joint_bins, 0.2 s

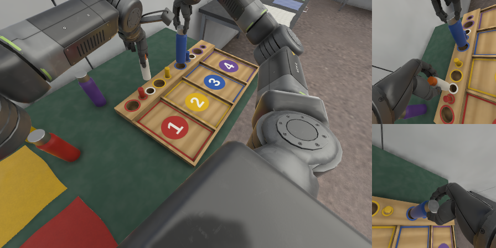R joints 84 65 -54 77 70 -78 14, 572 -502 1016, -1 1 -100, 99 -14 -1, 32, tips 15 23 124, 24 69 125, 7 70 125, -10 43 56, -22 42 51. L joints 104 -23 -89 49 74 -65 43, 523 -273 987, 0 1 -100, -84 55 1, 23, tips 16 -26 124, 24 -64 125, 5 -64 125, -10 -42 56, -22 -42 51. Torso joints 239. Base. Head -43 54. Camera 90 -55 1312, 35 -39 -85, -68 -73 6

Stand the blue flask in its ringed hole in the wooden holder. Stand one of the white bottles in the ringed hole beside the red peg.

128 128 128 128 128 128 128 46 128 128 128 128 128 128 128 128 128 128 128 128 128 128 128 118 128 122 131 119 135 134 23 127 128 128 127 128 128 128 128 128 128 127 127 128 128 128 128 128 128 128 128 128
